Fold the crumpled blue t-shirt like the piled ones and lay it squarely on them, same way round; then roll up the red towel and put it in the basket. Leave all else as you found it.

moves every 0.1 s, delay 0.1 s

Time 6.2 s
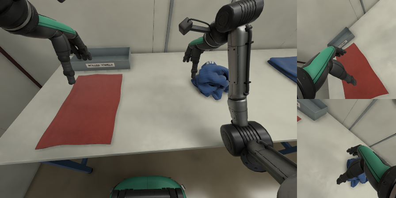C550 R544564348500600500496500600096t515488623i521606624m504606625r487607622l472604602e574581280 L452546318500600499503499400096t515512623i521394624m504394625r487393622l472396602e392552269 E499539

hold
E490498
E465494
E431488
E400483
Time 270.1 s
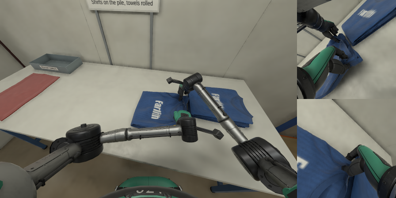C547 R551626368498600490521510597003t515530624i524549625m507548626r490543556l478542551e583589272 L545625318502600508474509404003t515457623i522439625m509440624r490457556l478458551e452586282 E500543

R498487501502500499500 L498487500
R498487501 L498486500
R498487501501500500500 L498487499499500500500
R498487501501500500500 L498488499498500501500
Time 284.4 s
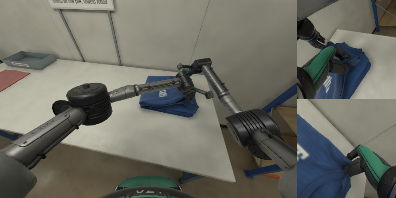C547 R562615400499600507496493600003t516530624i525549625m507548626r490543556l478542551e577574289 L556614350500600500436500423002t517458624i528441625m504442624r490457556l478458551e462557298 E500543

R501501500 L501501500i495522490
R501503499 L501503499i502523490
R502504499 L502505499
R502504499 L502505499
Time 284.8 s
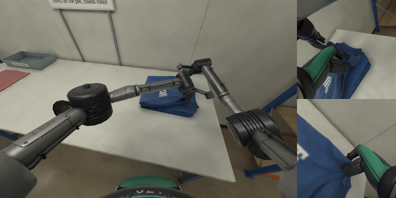C547 R562615400499600507496493600003t516530624i525549625m507548626r490543556l478542551e577574289 L556615350500600500436500423001t515458623i515439625m504443624r490457556l478458551e463557298 E500543

R502505499 L502504499
R502505499 L502505499
R502505499 L501505499
R501505499 L501505499
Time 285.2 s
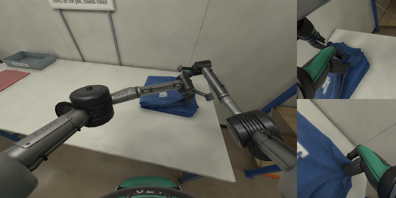C547 R563618399499600507496493600003t516530624i525549625m507548626r490543556l478542551e577575288 L557617350500600500436500423001t515457623i516439625m504443624r490457556l478458551e464558297 E500543

R501505499 L501505499500501500500
R501505500 L501506499
R501506500 L501506499
R501506499 L502506499
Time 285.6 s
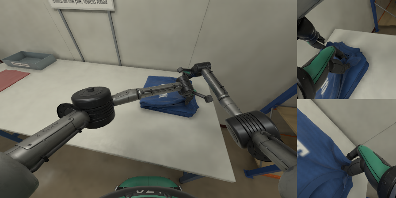C547 R563620399499600507496493600003t516530624i525549625m507548626r490543556l478542551e577575288 L558619350500600500435500424001t515457623i516439625m504443624r490457556l478458551e465559297 E500543

R501506499 L502506499500501500500
R502506500 L501507499
R501506500 L500507500500501500500
R500499500 L500499500500500500500
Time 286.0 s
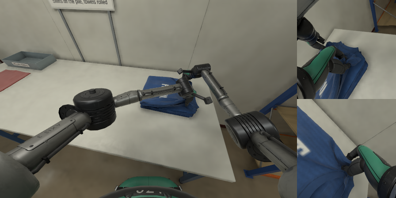C547 R564622399499600507496493600003t516530624i525549625m507548626r490543556l478542551e577576288 L558621350500600500435500424001t515457623i516439625m504443624r490457556l478458551e465560296 E500543

hold
hold
hold
hold
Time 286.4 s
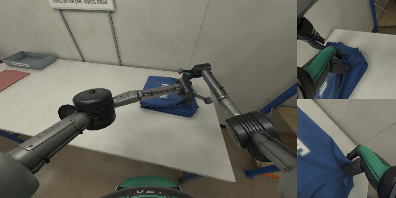C547 R564621399499600507496493600003t516530624i525549625m507548626r490543556l478542551e577575288 L558621350501600500435500424001t516457623i516439625m504443624r490457556l478458551e465560296 E500543

hold
hold
hold
hold
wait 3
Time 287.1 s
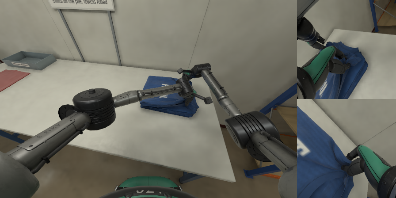C547 R564621399499600507496493600003t516530624i525549625m507548626r490543556l478542551e577576288 L558621350501600500435500424001t516457623i516439625m504443624r490457556l478458551e465560296 E500543

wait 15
R501501501t505545477i492479489m496479486 L500500499500501500500t506462477
R501500502t503532487i496491495m498491492r500499502l500499501 L499500498t503477488i504515494m501508495r500501502l500501501
R500500503t500506497i500513501m500513498r500498506l501498505 L498500498t500505499i506497499m501493500r500502507l501502505
R500500503t499488500i500523500m500528501l501497506 Lt499523501i504486500m502482502r500502508
R500499503t499483501i500523499m499525500l501499506 L499500498t498527501i504484500m502481502r500501506l500501503
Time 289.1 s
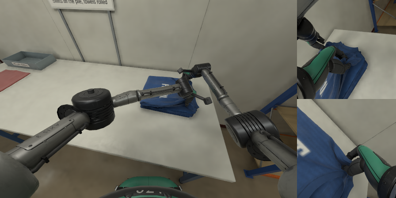C547 R564621400499600507496493600005t516533624i524554626m507553625r490542558l478540553e577575288 L558621349501600500434501425004t517458623i520438625m504441623r490459559l478459553e464560296 E500543

Rt498481501i499518498m499517500r500500502 L498499498t499523500i503486500r500500504l500500502
R499498502t499488500i499507499m499504499r500500502l500500502 Lt500508500i502495500m501496500
R499499502t500497500i500501500r500500502l500500502 L498499498i500501500l500500502
R499499503t500502500i500498501m500499500r500500502 Lm500501500l500500502
